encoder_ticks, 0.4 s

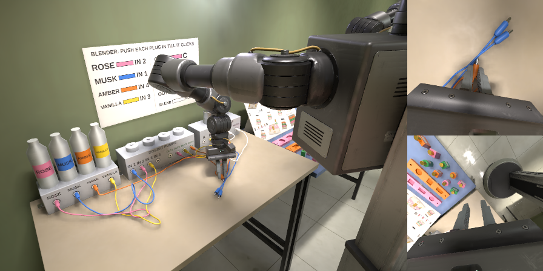R joints 115 25 -106 138 -70 12 -70, 374 -169 248, 0 0 -100, -100 -2 0, 26. L joints 87 41 -125 113 -61 -2 -21, 360 309 16, -26 0 -97, 0 100 0, 12. Torso joints 795. Camera -394 519 590, 88 -16 -45, -19 -98 -2
3359,2337,842,3614,1251,2184,1249,26,3034,2517,625,3336,1349,2021,1807,12,795

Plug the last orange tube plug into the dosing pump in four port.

3360,2336,843,3615,1252,2185,1251,26,3078,2569,650,3381,1324,2056,1905,0,795
